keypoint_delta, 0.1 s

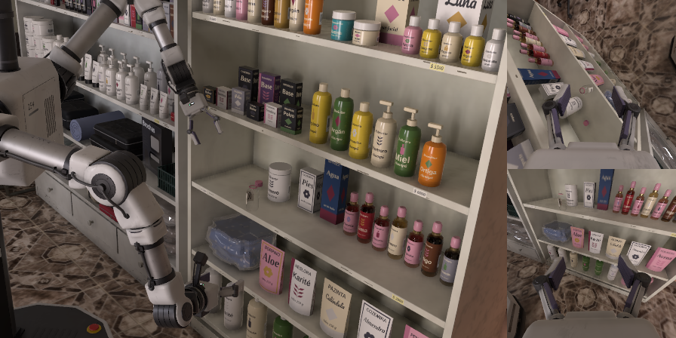R -38 793 1194, 46 20 86, 89 -10 -45, 86. L -115 583 1672, 45 80 -40, -87 50 2, 70. Camera 1508, 2 38 92, 100 -4 0

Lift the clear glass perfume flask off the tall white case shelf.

R478556544503501498496499503 L505503480490519564494521521
